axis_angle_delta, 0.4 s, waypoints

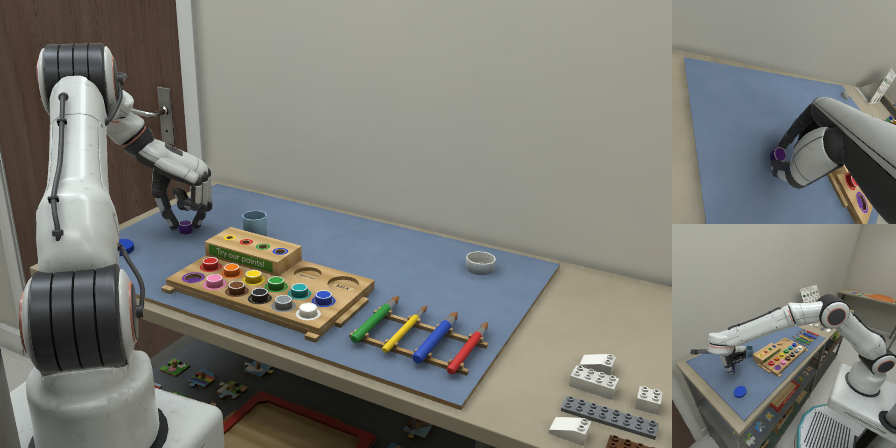R 694 306 37, -1 0 -100, 58 -81 -1, 13, tips 21 41 176, 22 88 178, 9 62 105, -14 57 93, -30 56 84. Base. Camera -509 -580 677, 84 37 -41, 41 -91 1

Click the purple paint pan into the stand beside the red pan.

position: -0.1 -0.1 0.5; gripper: 0.0; thumb: 0.1 1.5 -0.4; index: 0.2 -1.4 -0.5; middle: 0.0 -0.1 -0.8; ring: 0.0 0.0 -0.7; little: 0.1 0.1 -0.6
base: 0.0 0.0 0.0
